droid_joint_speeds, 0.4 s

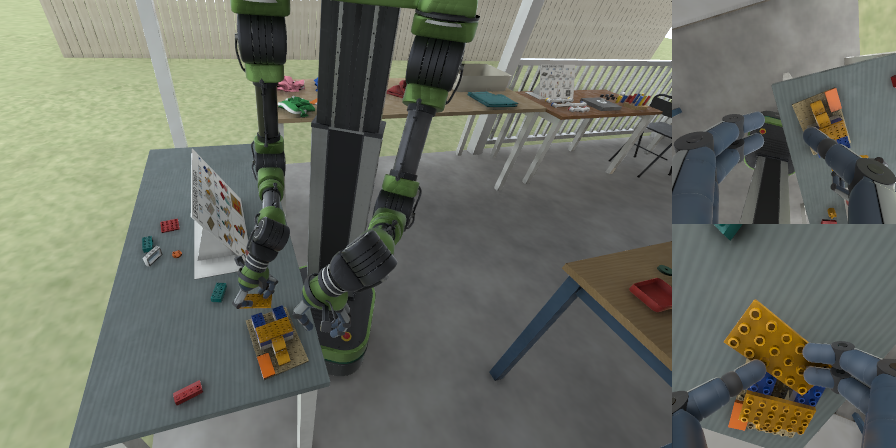R joints -22 -9 102 -32 -69 -126, 441 -136 74, -2 -1 -100, -89 47 1, 32, tips 0 -24 129, 12 24 131, -12 24 131. L joints -7 21 96 39 -100 120, 582 90 253, 1 0 -100, 18 -98 0, 37, tips 0 27 145, 12 -27 147, -12 -27 146. Torso joints 687. Base. Camera 968 157 879, -75 -12 -65, -22 97 8

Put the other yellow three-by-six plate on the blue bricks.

[-0.13, 0.10, -0.15, 0.15, 0.17, -0.28, 0.86, 0.000, 0.000, 0.000, 0.000, 0.000, 0.000, 0.000, 0.000, 0.000, 0.00, 0.00, 0.00, 0.00, 0.00, 0.00, 0.70, 0.000, 0.000, 0.000, 0.000, 0.000, 0.000, 0.000, 0.000, 0.000, 0.000, 0.000, 0.000, 0.000]
